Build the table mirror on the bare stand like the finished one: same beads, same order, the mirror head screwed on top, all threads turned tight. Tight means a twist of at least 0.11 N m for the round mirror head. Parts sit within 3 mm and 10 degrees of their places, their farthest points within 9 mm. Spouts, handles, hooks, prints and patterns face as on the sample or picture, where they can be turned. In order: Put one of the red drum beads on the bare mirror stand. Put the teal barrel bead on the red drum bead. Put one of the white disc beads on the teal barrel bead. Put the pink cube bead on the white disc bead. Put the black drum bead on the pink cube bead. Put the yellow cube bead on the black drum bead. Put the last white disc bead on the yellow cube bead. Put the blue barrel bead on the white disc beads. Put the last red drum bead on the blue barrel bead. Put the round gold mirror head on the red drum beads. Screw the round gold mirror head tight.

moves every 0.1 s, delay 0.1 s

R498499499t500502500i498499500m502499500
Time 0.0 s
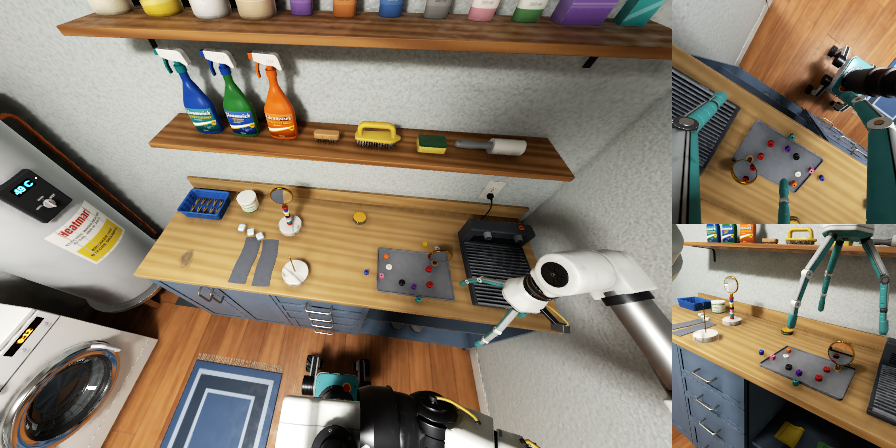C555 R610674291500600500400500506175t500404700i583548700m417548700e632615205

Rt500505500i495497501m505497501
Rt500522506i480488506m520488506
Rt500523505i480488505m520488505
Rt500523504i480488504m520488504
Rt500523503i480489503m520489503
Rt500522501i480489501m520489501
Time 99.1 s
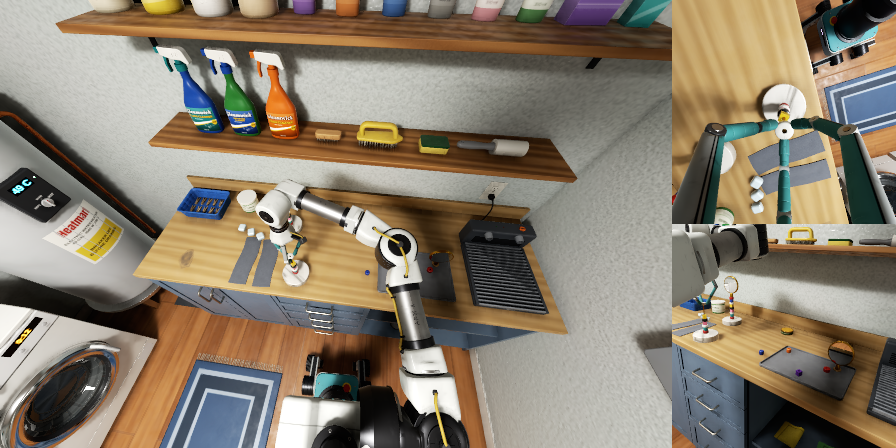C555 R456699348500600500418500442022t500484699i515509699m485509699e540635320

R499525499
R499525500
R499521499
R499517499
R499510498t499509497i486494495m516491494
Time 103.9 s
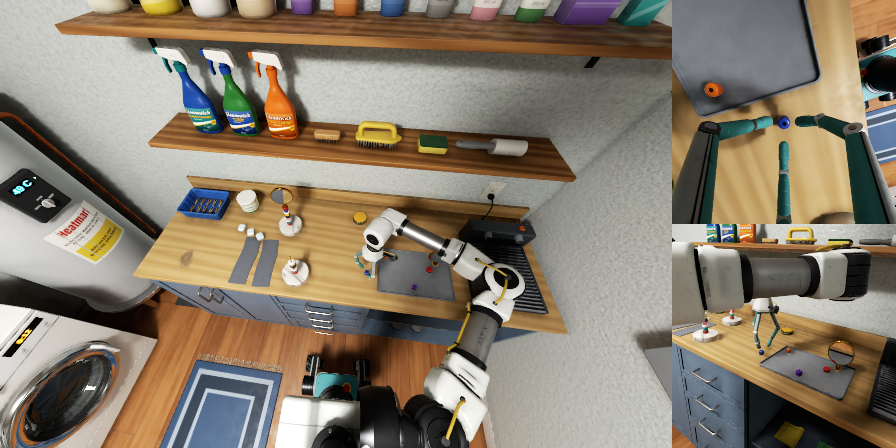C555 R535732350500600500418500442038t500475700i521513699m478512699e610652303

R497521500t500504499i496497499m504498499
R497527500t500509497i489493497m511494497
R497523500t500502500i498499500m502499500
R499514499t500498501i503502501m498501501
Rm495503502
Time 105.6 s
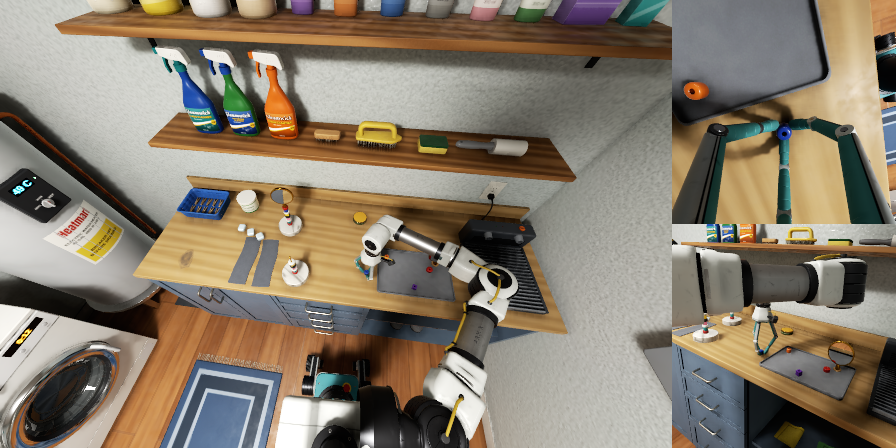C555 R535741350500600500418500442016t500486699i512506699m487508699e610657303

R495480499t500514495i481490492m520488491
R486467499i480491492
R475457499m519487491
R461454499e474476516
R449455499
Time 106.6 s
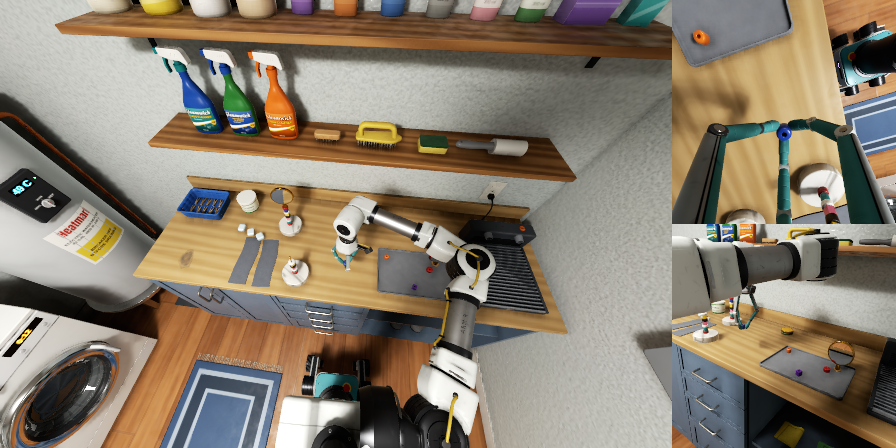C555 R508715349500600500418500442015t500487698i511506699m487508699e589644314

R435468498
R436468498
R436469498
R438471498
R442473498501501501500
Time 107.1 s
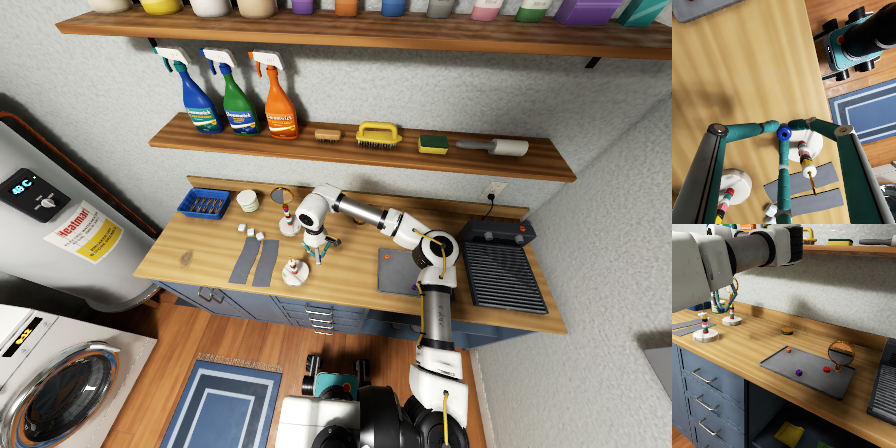C555 R478701348500600499418500442015t500487698i511506699m487508699e559635320

R448478498
R455484498
R464493499t500513496i480492492m520487491
R474501499
R484504499
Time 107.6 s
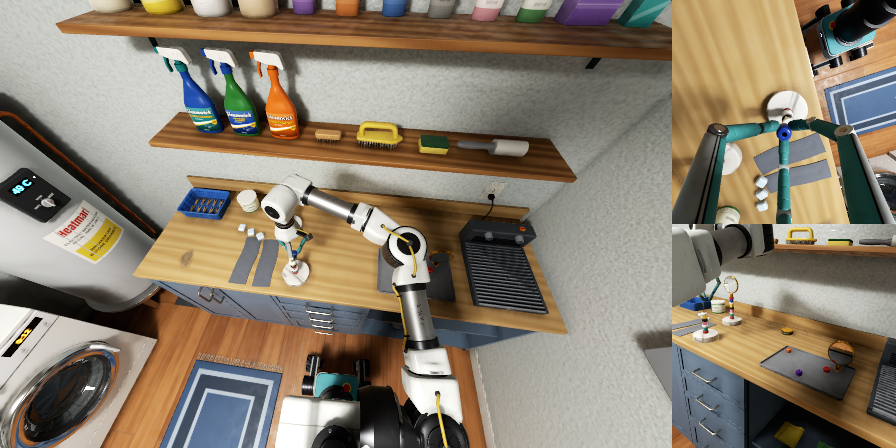C555 R460694348500600500418500443015t500487698i511506699m486507699e544632319

R492504499
hold
hold
hold
hold
R500500498
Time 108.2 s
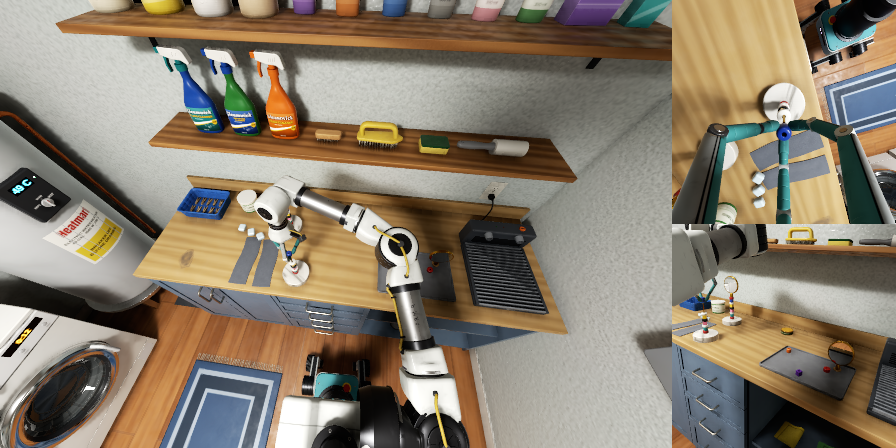C555 R456695348499600500418500443015t500487698i511507699m486507699e540633319

R501502498
R501504498
R501505499
R500506499
R499506499
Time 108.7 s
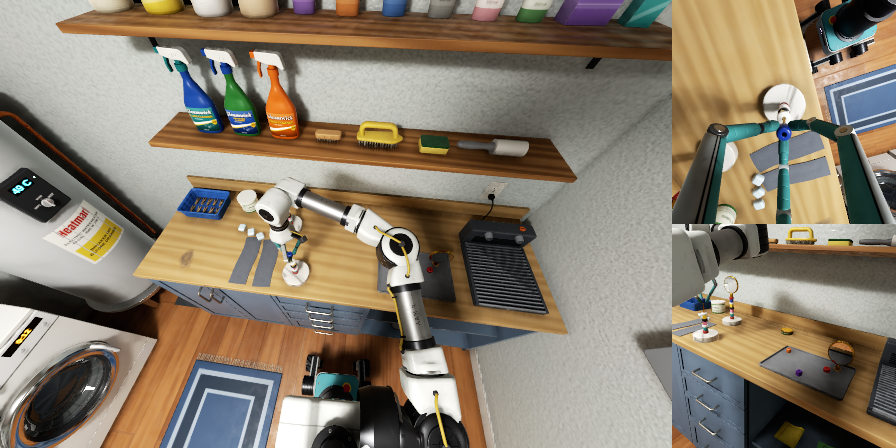C555 R457697348499600500418500443015t500487698i511507699m486507699e541634319

hold
R499502499
hold
hold
hold
R499507499
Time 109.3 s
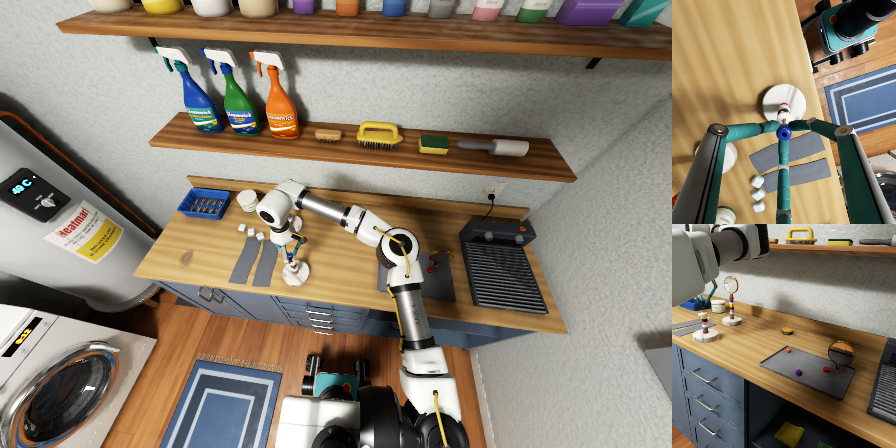C555 R457698348499600500418500443015t500487698i511507699m486507699e541635320

R499515499
R499521499
R499520499
R499517499t499512496i480491492m521489491
R499514499
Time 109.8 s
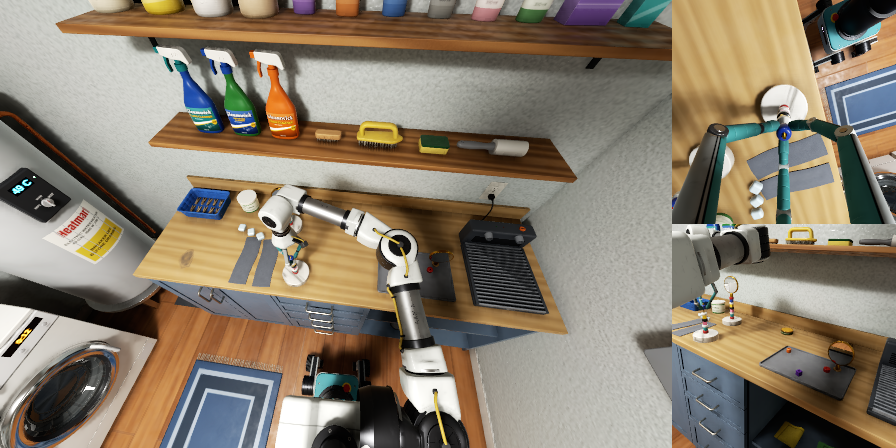C555 R457705348499600500418499443015t500487698i511507699m486507699e542638320

hold
R500504499
hold
hold
hold
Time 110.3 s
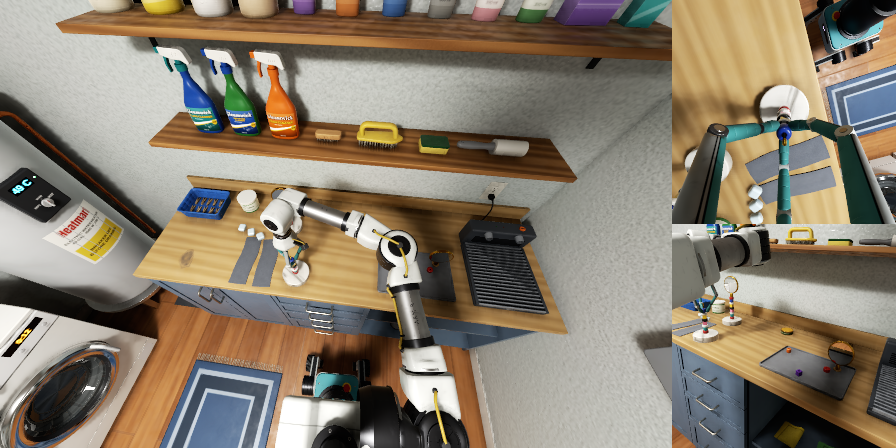C555 R457708348499600500418500443015t500487698i511507699m486508699e542640321

Rt500506498i490495496m510494496
Rt500499500i500500501m500500501
Ri501500500m499500500
Rt500498500i501501500m499501500
Rt500498500i501501499m499501499
Rt500497500i502501500m498501500
Rt500493500i508504500m494503500
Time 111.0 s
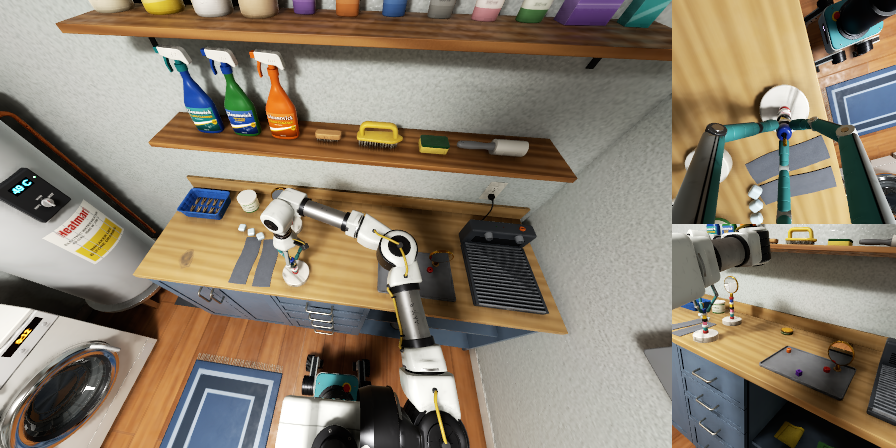C555 R457708348499600500418500443021t500484698i513508699m484510699e542640321

Rt500493500m495503500
Rt500495501
Rt500497501
R499494498
R499486498i501500500
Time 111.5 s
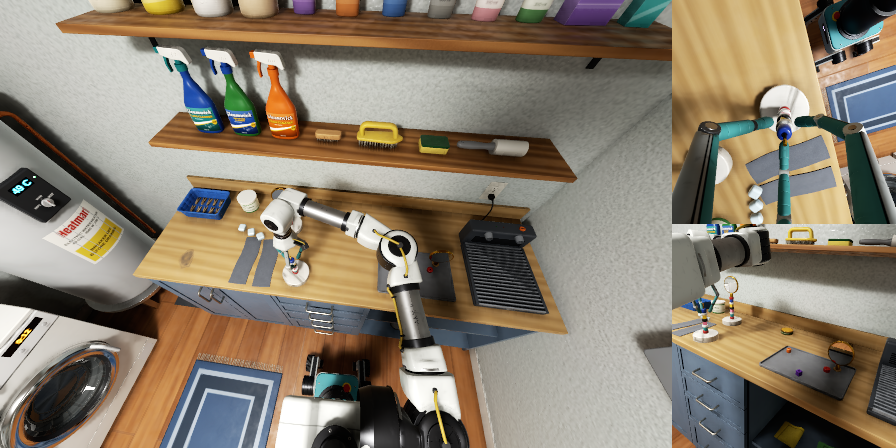C555 R457708348499600500418500443036t500476699i521512699m479513699e542639321

R503476501
R510467507500502499500
R523466517500504499500
R538473526500505500500
R550484532500505500500
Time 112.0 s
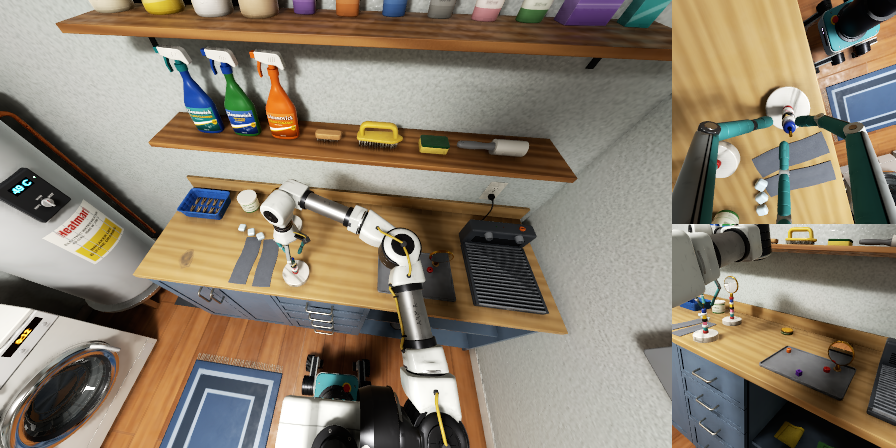C555 R460699350500600500417500444037t500475699i522512699m479513699e544635320

R558494533500506500500
R561501529500506500500
R564506521500506500500
R566510513500506499500
R567513506500506499500
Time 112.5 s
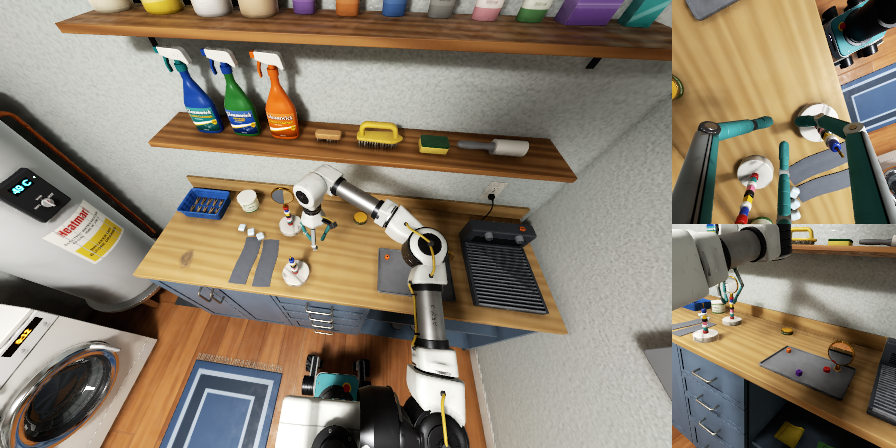C555 R484696363499600500413499452037t500475699i522512699m479513699e561635319

R566515500500506499500
R566516496500506500500
R566517492500506500500
R566518490500506499500e556509478
R565518489500506499500
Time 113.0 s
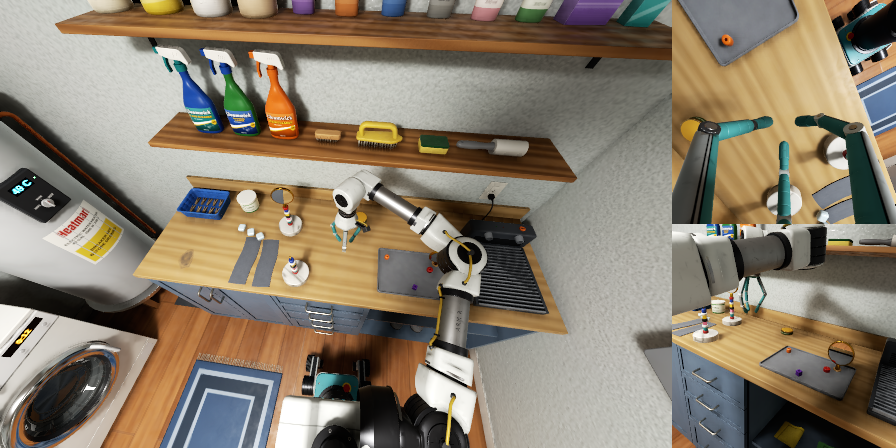C555 R515703364499600500408499460037t500475699i522512699m479513699e591640312

R564518489500506499500
R565518488499506500500
R565518488499506500500
R565518489500507500500
R565518489500507499500
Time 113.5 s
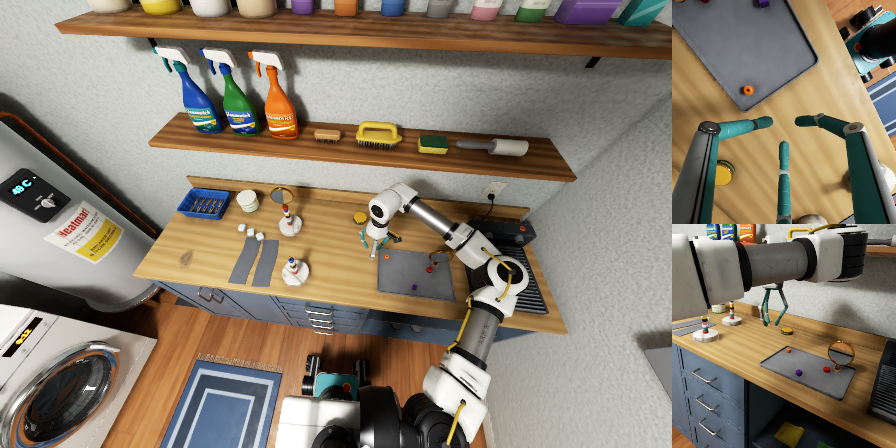C555 R543712360499600500405499469037t500475699i522512699m479513699e612645300

R565518489500506499500
R565518488500506499500e536512463
R565518488500506500500e534510461
R565518488500506500500
R563517489500506500500
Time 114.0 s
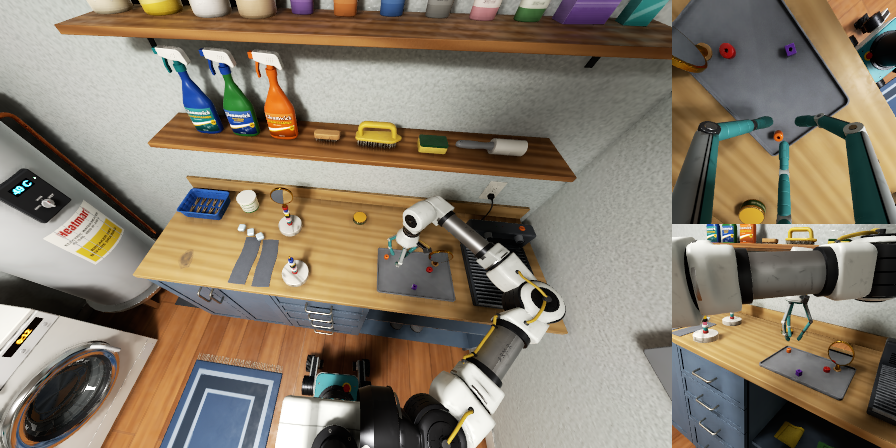C555 R569719357500600500403500477037t500475699i522512699m479513699e625649287

R560517490500506499500
R554515491500505499500
R547514492500504499500
R539513493500503499500
R530513494
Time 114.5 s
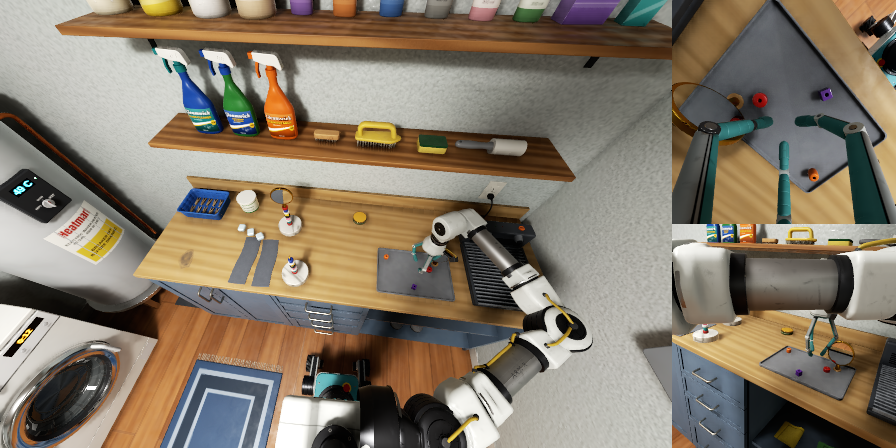C555 R594727353500600500401500485037t500475699i522512699m479513699e634653274

R519510496500502500500
R510505498
hold
R499499499
hold
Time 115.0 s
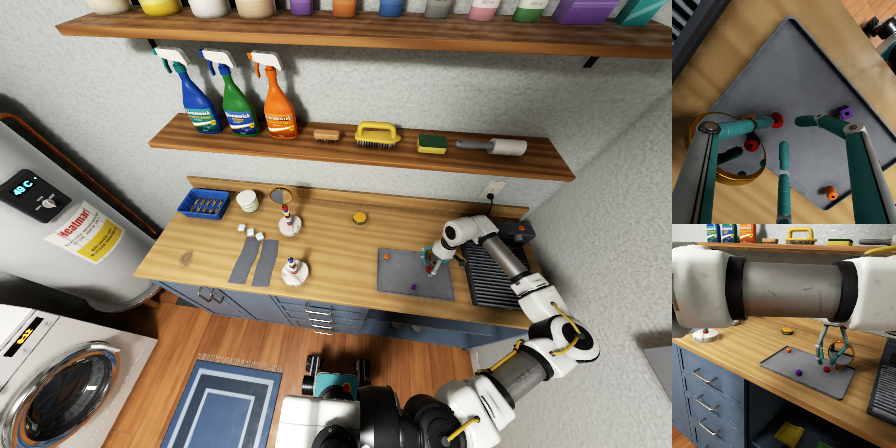C555 R603731352499600500401499488037t500475699i522512699m479513699e637655269

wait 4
R498498499
hold
hold
R501502500
R504506502
R506510503500501499500
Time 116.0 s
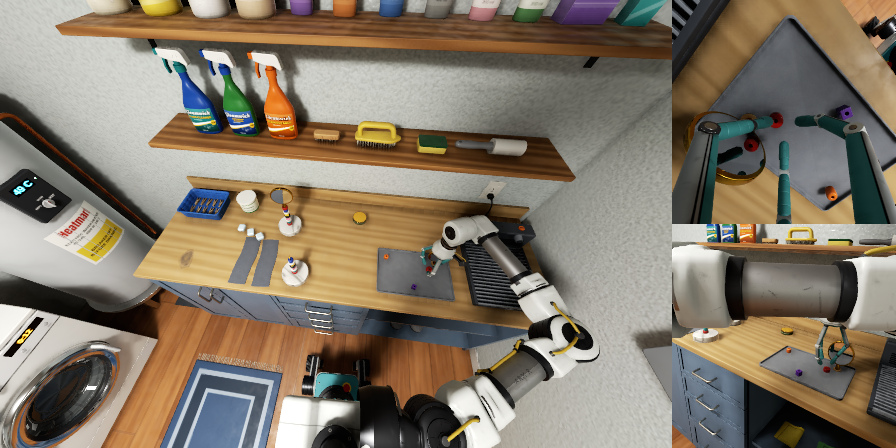C555 R603732352500600500401500488037t500475699i522512699m479513699e637655270

R505512503
R504512502
R503512501
R502512501
R500512500
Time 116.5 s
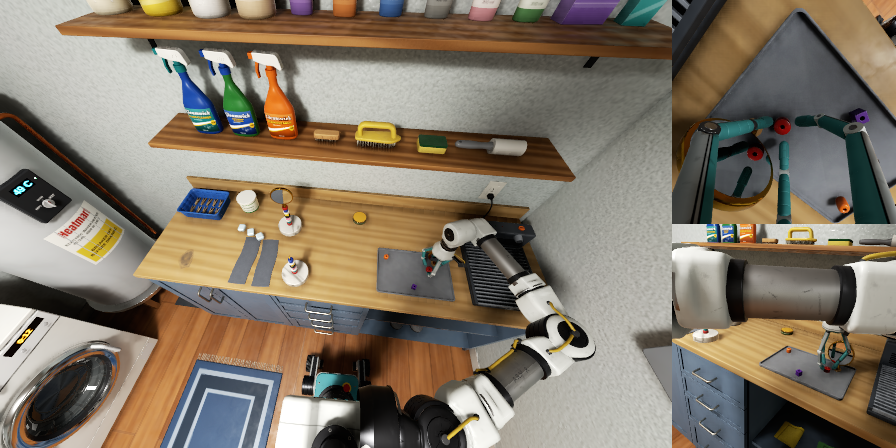C555 R605737354500600500401500489037t500475699i522512699m479513699e636657270

R499508500
hold
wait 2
Rt500503500i498499500m502499500
Rt500505500i493496500m507496500
Ri492496500m504498500
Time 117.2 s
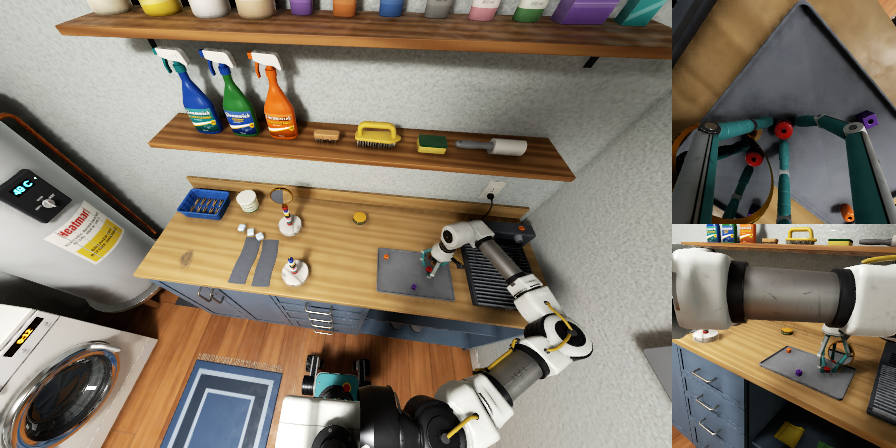C555 R605740354500600500401500489036t500476699i521512699m479512699e636658271

Rt500505500i496498500m504498500
Rt500505500i497499500m503498500
Rt500503499i496498499m504497499
Rt500508497i488492496m512493496
Rt500514495i481488492m519489492
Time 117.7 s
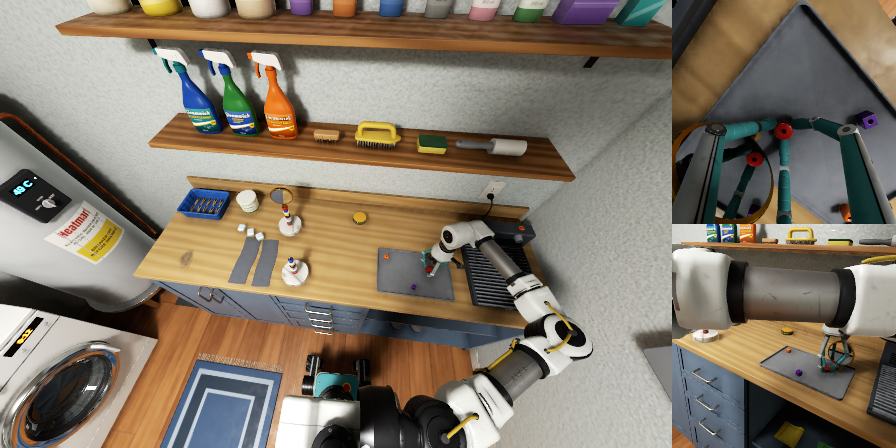C555 R605740354500600500401500489023t500482699i514509699m484509699e636658271

R499496499t500515495i481488492m520488492
R496487498m519489492e500495500
R491475497e500489499
R479464494500498500500
R466459491500496500500
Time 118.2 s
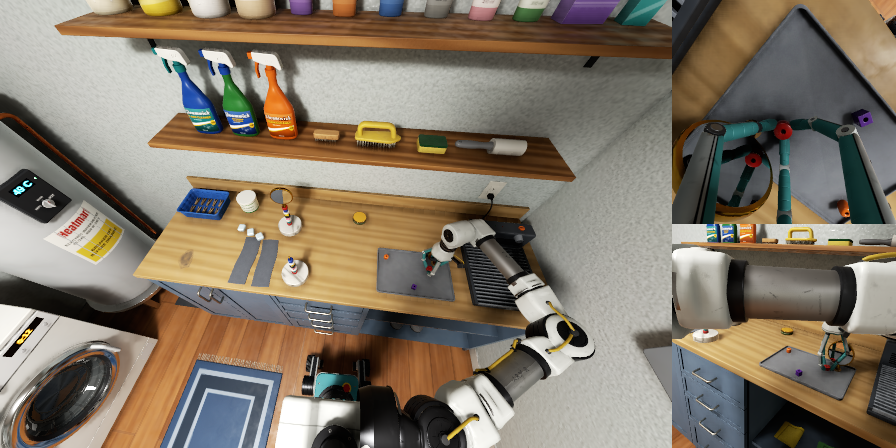C555 R604737353500600500401500489020t500483699i513508699m486509699e636656270

R452463487500494500500
R442469485500494500500
R436476483499494500500
R434479482499494500500
R433481482500494501500
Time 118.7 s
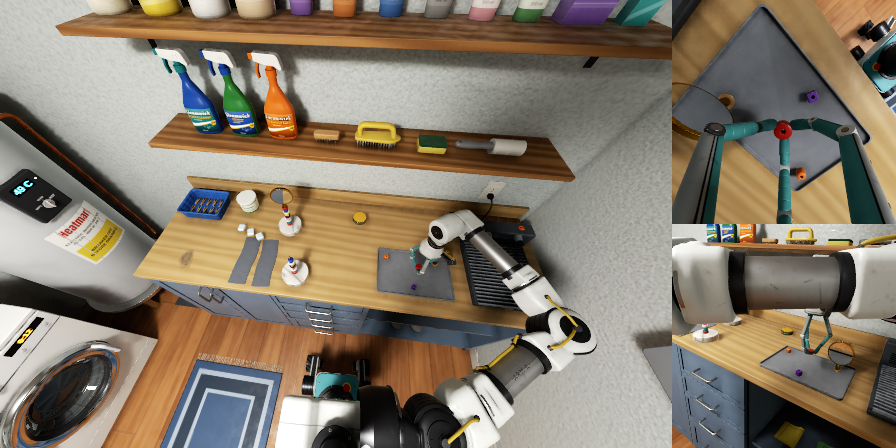C555 R582722348500600500402500480020t500483699i513508699m486509699e633651276

R434482482500494501500e484488523
R433482482500494501500
R433482483499493500500
R432483485499493500500
R432483487500493500500
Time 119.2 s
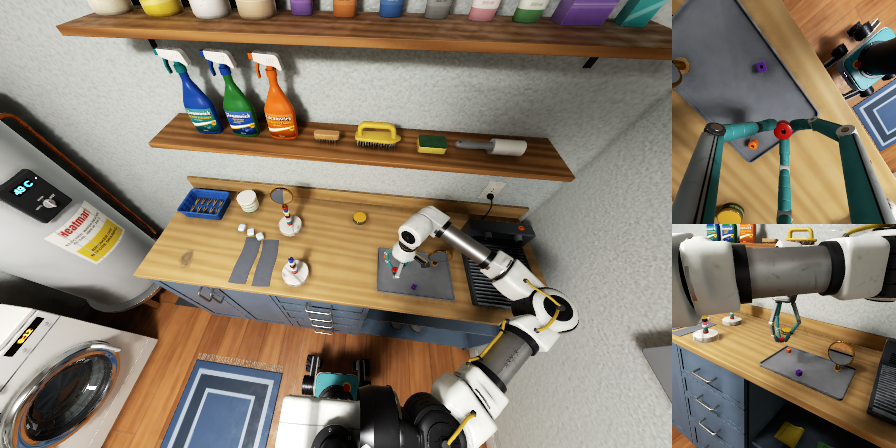C555 R557716341500600500404500472020t500483699i513508699m486509699e626647286

R432483490500494501500i482487492m517488493
R432482492500494501500
R432482496500494501500t500512496i485489493m514490494
R431482499500494500500t500509497i488491495m511492496e452483533
R431482503500494500500
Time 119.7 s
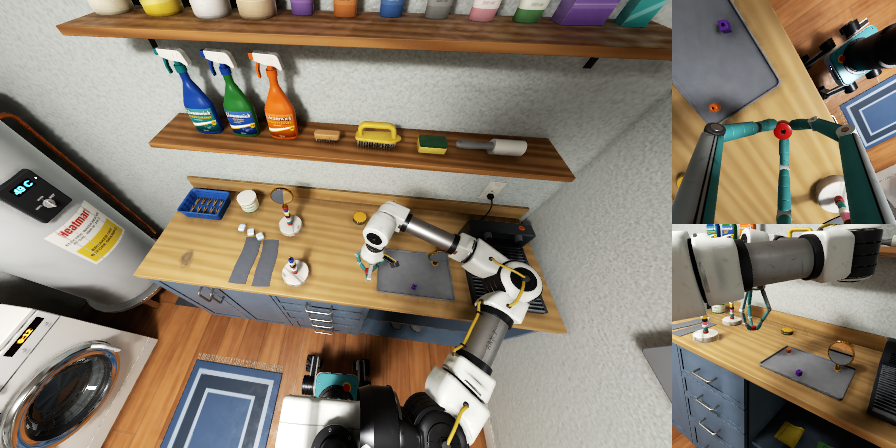C555 R529709337500600500407500463020t500482699i513508699m486509699e609642302

R431482506500494500500t500510497
R432482509500493501500i489492495
R433483510500493501500
R433483511501493501500
R433483512501494500500
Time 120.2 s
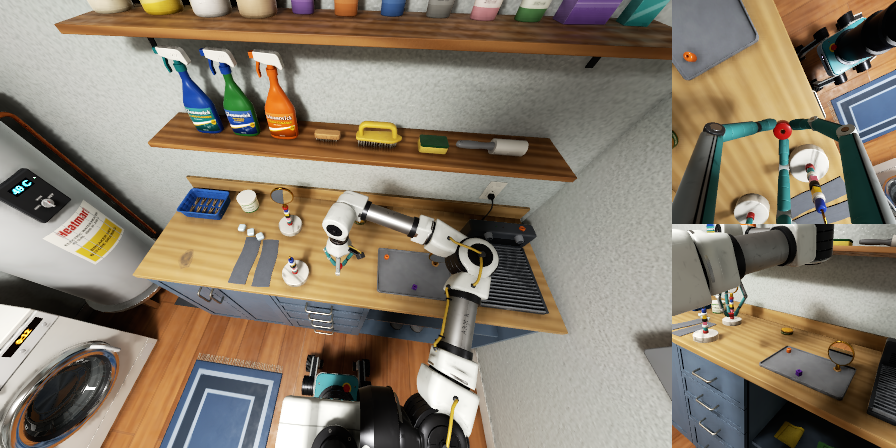C555 R500701339500600499411500455020t500482699i513507699m486508699e585634314

R433483512501494500500
R434484512501494500500
R438486511501494501500
R444489510501495501500
R452493508500496501500
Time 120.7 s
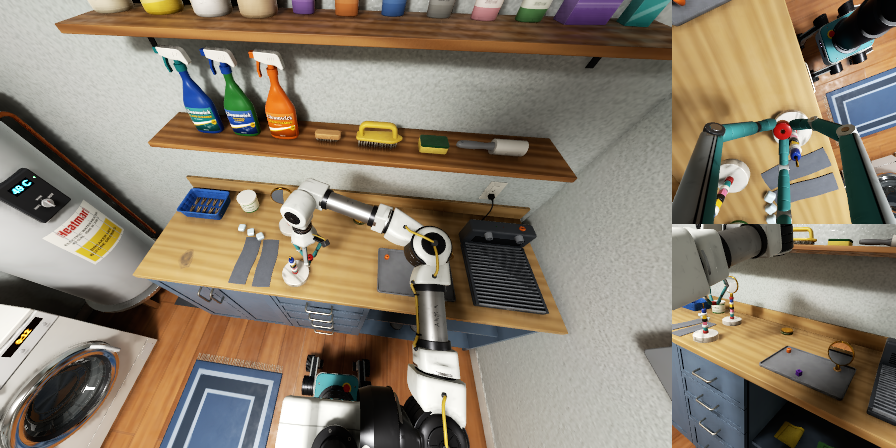C555 R473694345500600500416500447020t500482699i513507698m486508699e557631319

R460498507500496500500
R471504505
R480508503
R489507501
R495504500501500501500
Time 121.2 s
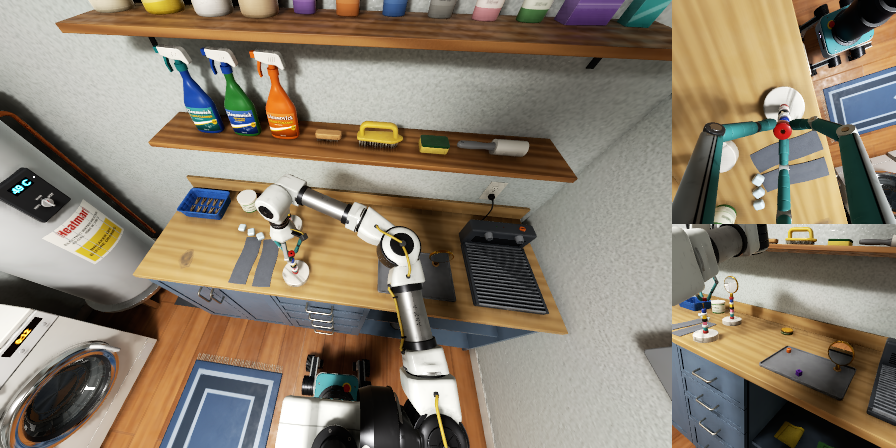C555 R458694348501600499418500442020t500482699i513507698m486508699e541632319

Ri489491496
R500499499
hold
hold
R499500498
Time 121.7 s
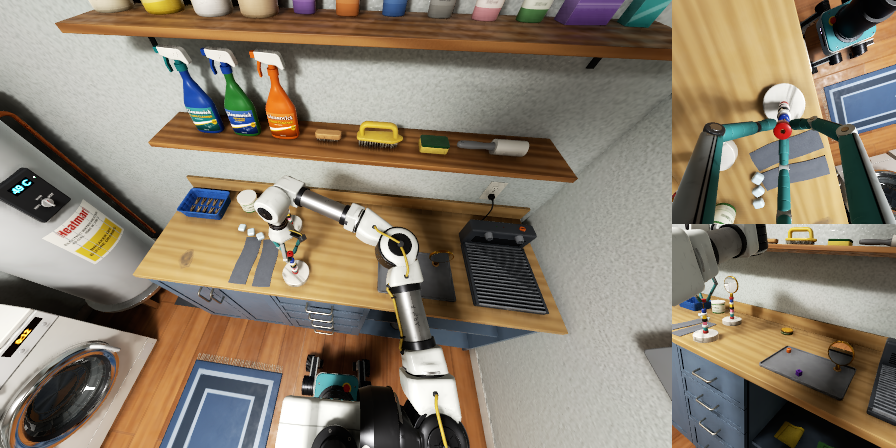C555 R456695348500600500418500442020t500482699i513507699m486508699e540632319

R498501497
R498503497
R498504497
R499505498
R499506498
R499506499
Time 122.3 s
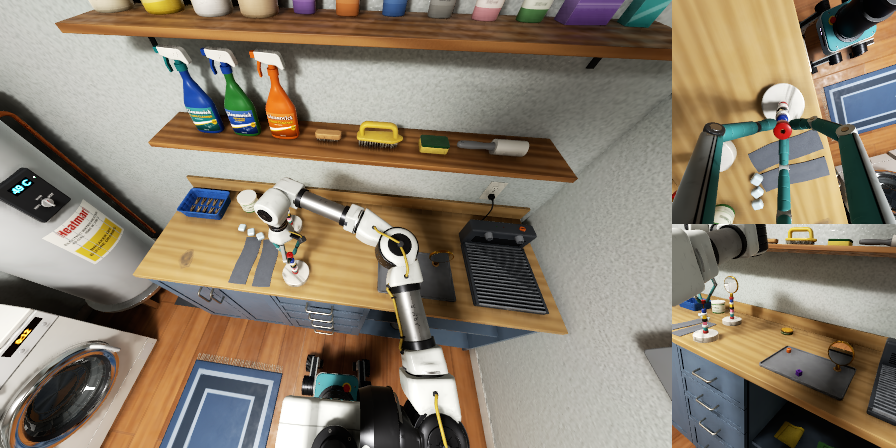C555 R456697347500600500418500442020t500482699i513507699m486508699e540633319

hold
hold
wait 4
R500500499
hold
hold
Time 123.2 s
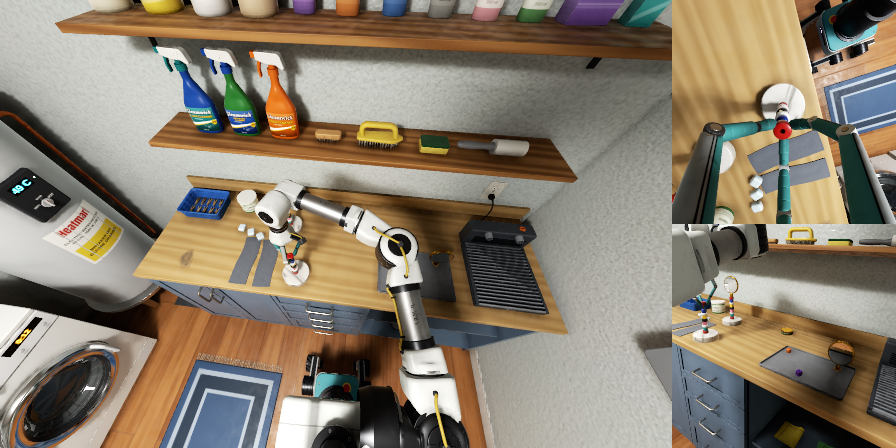C555 R456699347500600500418499442020t500482699i513507699m486508699e540634319

hold
R499505498
R499510498
R499513499
R499511499
R499507499
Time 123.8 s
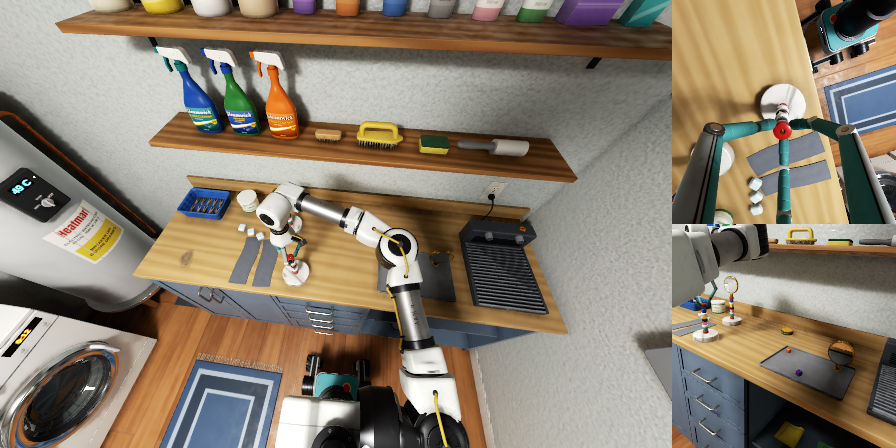C555 R456702347500600500418499442020t500482699i513507699m486508699e541635320

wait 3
Rt500508498i492493496m509494497
Rt500503499i497497499m503498499
Rt500499500i501500500m499500500
Rt500499500i501501500m499501500
Rt500498500i502501500m498501500
Rt500498500i502501500m498501500
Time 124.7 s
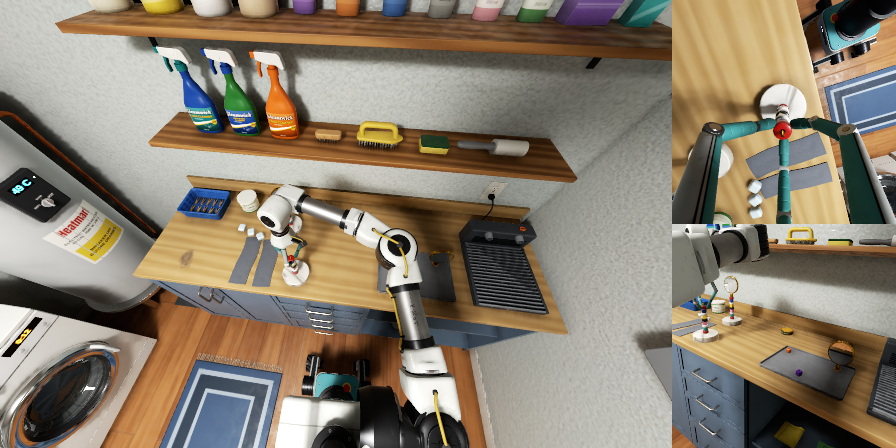C555 R456704347500600500418500442024t500480699i515508699m484509699e541636320

Rt500494500i506503500m495503500
Rt500492500i509506500m492505500
hold
Ri505503500
R499498499m498501500
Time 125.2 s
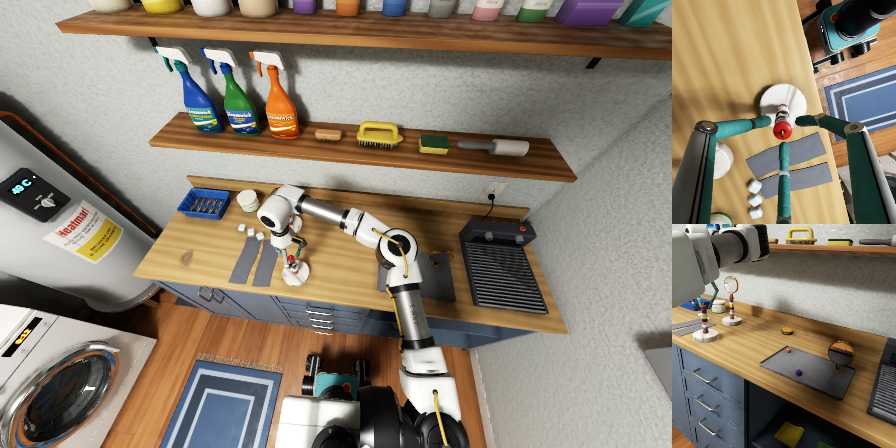C555 R456704347500600500418500442044t500471699i524514699m476514699e541636320

R500491499
R502483499500499500500
R511473500500495500500
R522469502500490499500
R537475504500484499500
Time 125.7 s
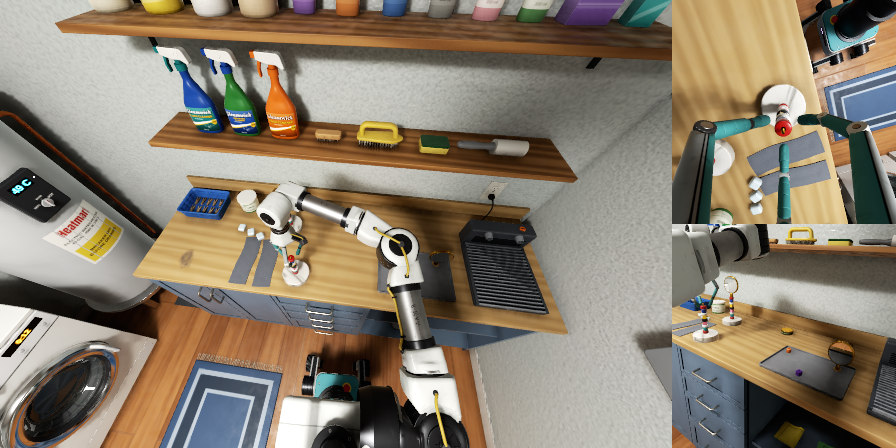C555 R458698348500600500420500440046t500471699i525514699m475515699e544633319

R548485505500480500500
R556497506500478500500
R558505506500477500500
R558510506500477500500
R557512506500477499500
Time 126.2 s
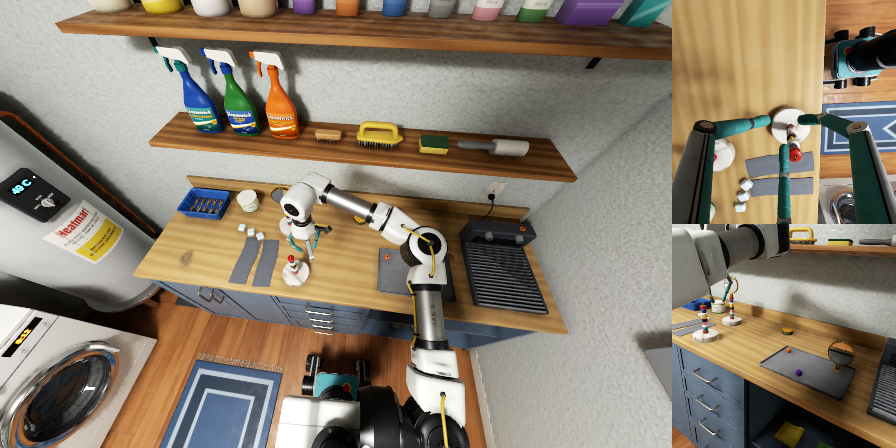C555 R479694351500600500442500419046t500471699i525514699m475515699e565634319

R557513506500477499500
R556513506500477499500
R556514506500477500500
R556514506500477500500
R557513506500477499500
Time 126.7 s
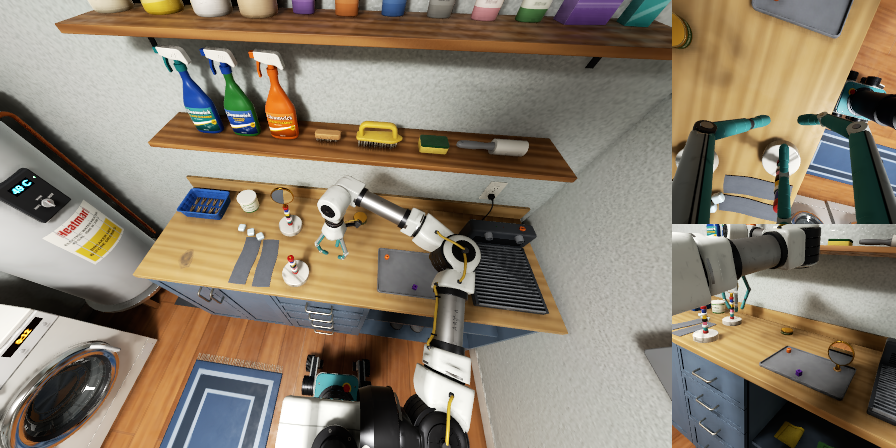C555 R501700354500600500469500405046t500471699i525514699m475515699e582638316

R557513506500477499500
R557513505500477499500e542511480
R557513506500477499500e541510478
R557513506500477500500
R556513506500477500500
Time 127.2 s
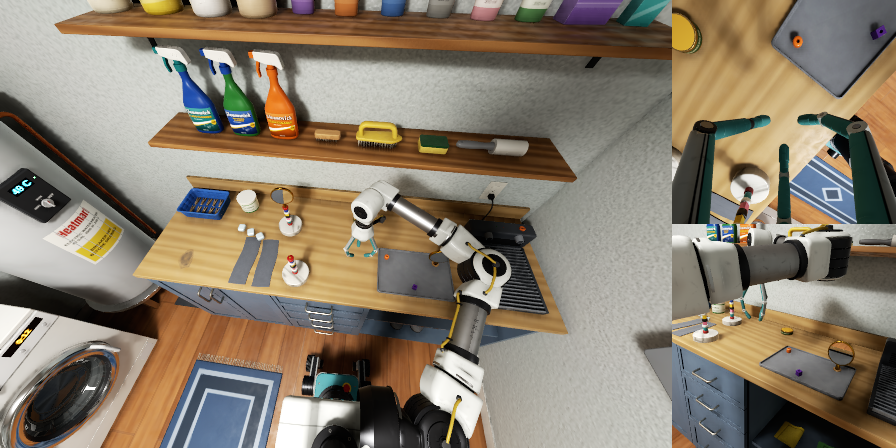C555 R526706357500600500503500400046t500471699i525514699m475515699e600643308

R557513506500477500500
R556513506500476499500
R557513506500476499500
R556513506500477499500
R557513506500477499500
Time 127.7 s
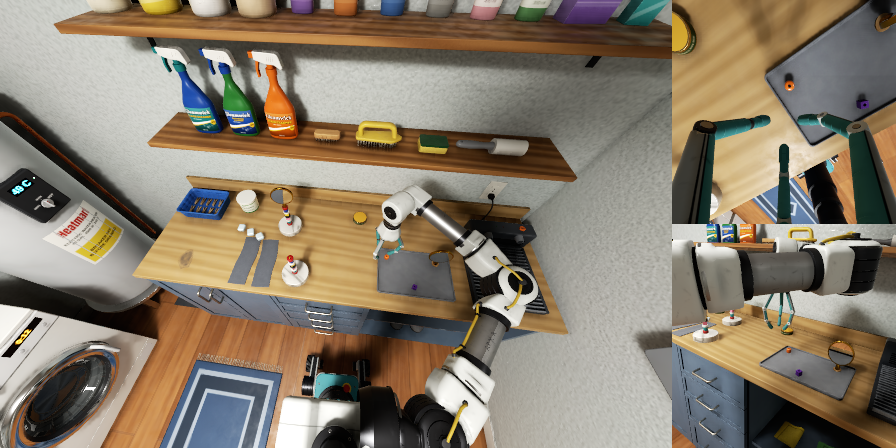C555 R553712360500600500540500408046t500471699i525514699m475515699e617649297

R556512506500477500500e522507478
R556512506501477500500
R555513506501477500500
R551513505501479499500
R545513505500481499500
